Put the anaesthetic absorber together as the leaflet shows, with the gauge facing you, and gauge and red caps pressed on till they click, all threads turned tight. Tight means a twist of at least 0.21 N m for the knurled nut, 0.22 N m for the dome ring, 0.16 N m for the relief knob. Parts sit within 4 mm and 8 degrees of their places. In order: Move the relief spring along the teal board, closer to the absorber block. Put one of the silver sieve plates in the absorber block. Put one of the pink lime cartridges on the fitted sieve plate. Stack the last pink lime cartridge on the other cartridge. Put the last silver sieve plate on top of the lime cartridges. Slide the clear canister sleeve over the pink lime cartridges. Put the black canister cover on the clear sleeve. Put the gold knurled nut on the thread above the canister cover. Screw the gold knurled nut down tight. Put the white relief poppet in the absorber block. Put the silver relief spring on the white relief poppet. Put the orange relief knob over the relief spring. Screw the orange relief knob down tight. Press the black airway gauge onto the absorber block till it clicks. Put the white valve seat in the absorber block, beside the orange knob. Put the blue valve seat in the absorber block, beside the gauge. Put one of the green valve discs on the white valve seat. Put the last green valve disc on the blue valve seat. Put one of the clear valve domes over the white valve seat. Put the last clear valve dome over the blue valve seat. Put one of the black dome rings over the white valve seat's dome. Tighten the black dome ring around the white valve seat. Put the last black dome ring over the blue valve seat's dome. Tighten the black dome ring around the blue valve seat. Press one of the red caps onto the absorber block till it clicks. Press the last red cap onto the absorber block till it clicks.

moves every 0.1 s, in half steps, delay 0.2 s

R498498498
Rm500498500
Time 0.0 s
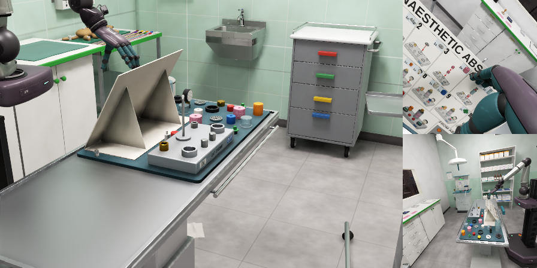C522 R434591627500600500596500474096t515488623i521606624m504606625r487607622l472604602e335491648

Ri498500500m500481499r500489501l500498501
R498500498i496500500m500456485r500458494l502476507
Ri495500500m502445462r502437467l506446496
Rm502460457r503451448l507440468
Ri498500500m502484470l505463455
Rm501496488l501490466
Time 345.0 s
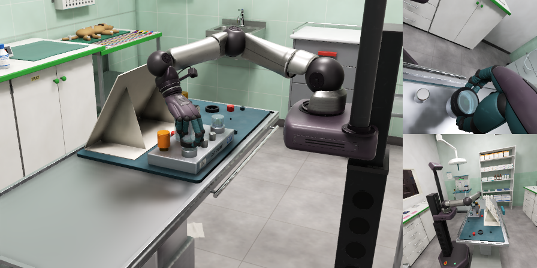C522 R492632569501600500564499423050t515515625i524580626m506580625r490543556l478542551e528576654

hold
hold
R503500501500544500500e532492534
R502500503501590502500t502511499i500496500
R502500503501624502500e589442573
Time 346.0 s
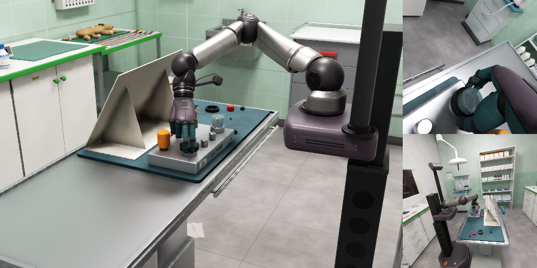C522 R492634569500600501475501403050t515515625i524580626m506580625r490543556l478542551e546555663

R502500503498578501500e538344376
R504502502498570501500e536352344
R504502502500562500500
R504500502500552500500
R504500502501544502500t500512498i500494499m499494499
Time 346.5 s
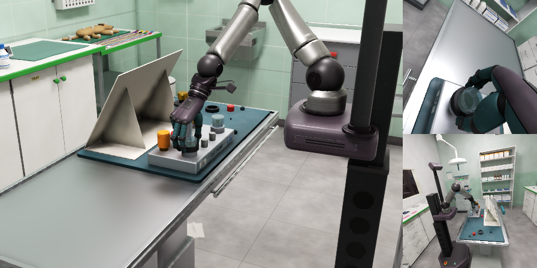C522 R492634569501600500429500430050t516515625i524580626m506580625r490543556l478542551e555522637

R504500502501538502500t501513498m499493499
R502496503501534502500
R501496504501534502500t503514498i499493499m500492499
R501496504501534502500
R501496502501534502500
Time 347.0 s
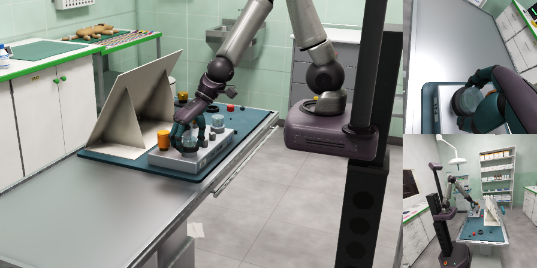C522 R493634569500600500411500454050t514516624i525581625m506580625r490543556l478542551e561510604

R501496502501534502500t501513498
R501496502500538500500
R501498502500542500500
R502498503501544502500
R502498503501546502500
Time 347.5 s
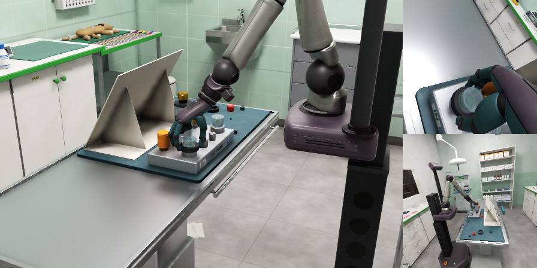C522 R492634569500600500402500478050t516515624i524580625m506579625r490543556l478542551e567509584

R502496503501546502500t500513499i499494500m500494499
R501498502501550502500
R501498502501564502500
R501498502501582502500t499512498e554560368
R501496502501598502500t499511498m500495499
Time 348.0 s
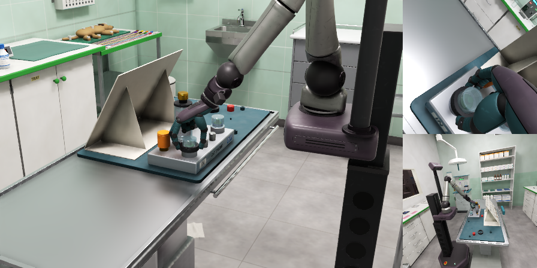C522 R493634569500600500401500512050t516515625i524580625m506579625r490543556l478542551e576514562

R502498503501616502500i500495500
R502498503501628502500
R503498501501634502500
R503498501502636499500
R503498501502638499500
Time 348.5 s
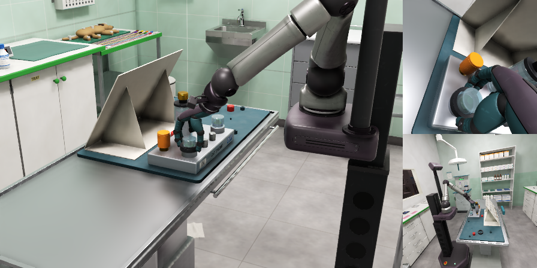C522 R493634569499600500446500584050t515514624i525579626m506578625r490543556l478542551e582532537

R501498502501638497500t501511499i499497499m500497499
R501500502499638498500
R501500502499638498500
R501498502499640498500t501513499i499496500m499495499
R502498503499640498500t501514498i499495500e388546533
